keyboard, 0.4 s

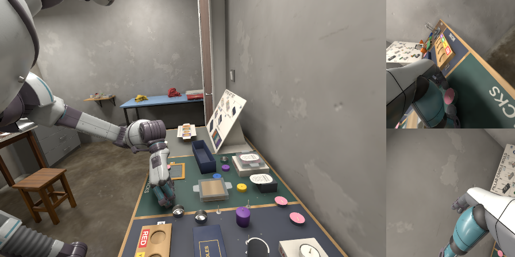R 39 -121 326, 73 5 68, 66 21 -72, 119, tips 21 -14 152, 30 130 154, 6 130 155. L -111 436 496, 33 94 -1, -7 4 100, 25, tips 23 -27 133, 25 -90 135, 9 -54 92. Camera 438, -3 34 94, 100 8 0

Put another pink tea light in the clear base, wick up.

L> a1 r14 w1 x7 thumb 0 -5 -1 index 0 6 0
